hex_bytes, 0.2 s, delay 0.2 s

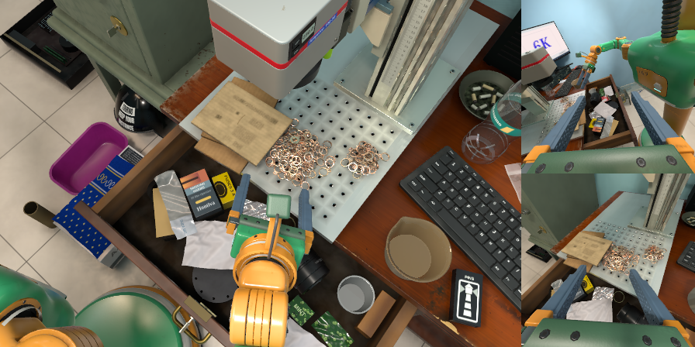R 17 557 213, 9 59 80, 96 15 -22, 76. L -372 388 322, 69 32 -65, -72 19 -67, 80. Camera 1439, 0 92 40, 100 1 0

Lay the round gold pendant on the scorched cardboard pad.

84F7FF9D771F8277CD8007FE7FE7FC800800800000
